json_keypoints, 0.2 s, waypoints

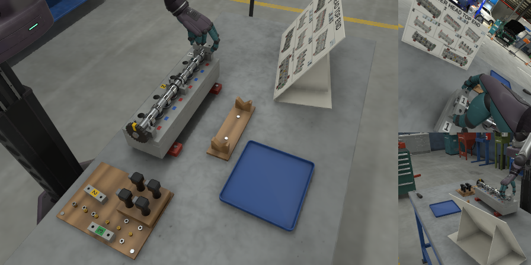R 480 428 1015, 0 12 -99, 100 1 0, 63, tips 15 7 125, 24 85 125, 7 85 125, -10 42 56, -22 42 51. Base. Camera 878 -331 1568, -33 56 -76, 89 45 -5
{"arm": {"points": [479.7, 414.1, 1134.0, 438.4, 427.9, 1014.8, 521.0, 428.6, 1014.9], "thumb": [14.9, 7.1, 124.6], "index": [24.2, 84.7, 125.5], "middle": [6.7, 84.9, 125.4], "ring": [-10.1, 42.5, 55.9], "little": [-21.9, 41.8, 51.2]}, "base": [0.0, 0.0, 0.000]}

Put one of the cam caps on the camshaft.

{"arm": {"points": [479.9, 414.5, 1127.0, 446.1, 428.5, 1007.8, 513.8, 429.0, 1007.9], "thumb": [15.7, 27.6, 123.4], "index": [23.4, 74.2, 124.7], "middle": [6.3, 74.4, 123.9], "ring": [-10.6, 42.0, 56.4], "little": [-21.3, 41.0, 51.9]}, "base": [0.2, 0.0, 0.000]}
